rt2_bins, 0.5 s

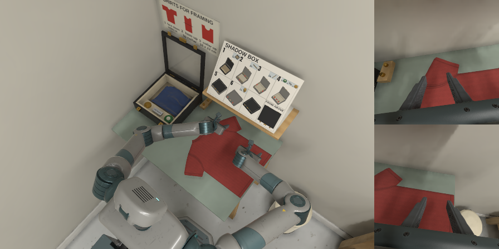R 723 -109 108, 64 -3 -77, -4 -100 1, 55. L 785 150 86, 66 -3 -75, -5 -100 0, 56. Base. Camera 61 -284 1565, 35 36 -87, 61 -79 -9

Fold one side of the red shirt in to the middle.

0 163 107 92 128 121 128 145 176 116 103 129 125 129 143 128 128 128
